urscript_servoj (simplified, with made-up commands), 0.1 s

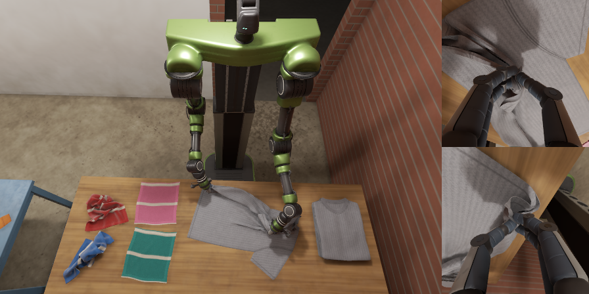R joints 2 -29 102 37 -41 142, 304 -154 856, -4 22 -98, -94 -33 -3, 0, tips 0 -7 146, 12 4 147, -12 6 148. L joints 8 9 70 44 -59 97, 571 223 873, 14 0 -99, 56 -82 8, 0, tips 0 10 146, 12 -4 147, -12 -5 148. Torso joints 814. Base. Camera 752 -91 2293, -46 1 -89, 1 100 0
right: servoj([0.0327, -0.5086, 1.7754, 0.6465, -0.7178, 2.4753])
right: rq_move(255)
right: set_thumb([0.000, -0.007, 0.146])
right: set_index([0.012, 0.004, 0.147])
right: set_middle([-0.012, 0.006, 0.148])
left: servoj([0.1442, 0.1554, 1.2218, 0.7630, -1.0296, 1.6944])
left: rq_move(255)
left: set_thumb([0.000, 0.010, 0.146])
left: set_index([0.012, -0.004, 0.147])
left: set_middle([-0.012, -0.005, 0.148])
set_torso([0.814])
set_base([0.000, 0.000, 0.0000])

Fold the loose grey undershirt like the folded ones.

right: servoj([0.0956, -0.4851, 1.8497, 0.6192, -0.8429, 2.4368])
right: set_thumb([0.000, 0.022, 0.128])
right: set_index([0.012, -0.019, 0.135])
right: set_middle([-0.012, -0.020, 0.134])
left: servoj([0.1551, 0.0781, 1.4286, 0.7218, -1.0735, 1.8286])
left: set_thumb([0.000, -0.020, 0.128])
left: set_index([0.012, 0.019, 0.135])
left: set_middle([-0.012, 0.019, 0.134])
